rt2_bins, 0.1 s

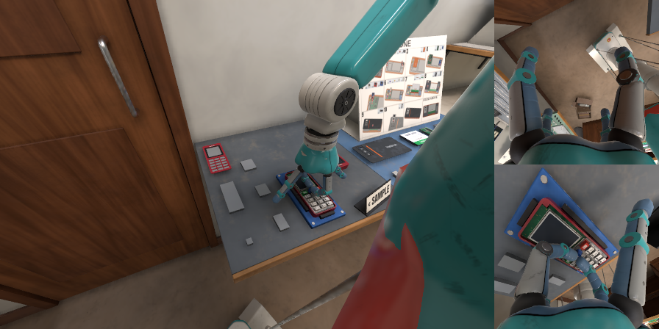R 218 -357 832, -14 1 -99, -90 41 14, 2, tips 0 -8 111, 91 0 113, 0 8 111, -94 0 111. L 452 200 1199, 0 0 -100, 0 -100 0, 126, tips 0 73 123, 73 0 123, 0 -73 123, -73 0 123. Base. Head -45 43. Camera 135 -59 1164, 52 -52 -68, -71 -71 0

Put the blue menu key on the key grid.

0 128 128 127 128 128 128 254 128 128 128 128 128 128 128 128 128 128 128 128 128 128 128 128 128 128 0 128 128 128 128 128 128 128 128 128 128 128 128 128 128 128 128 128
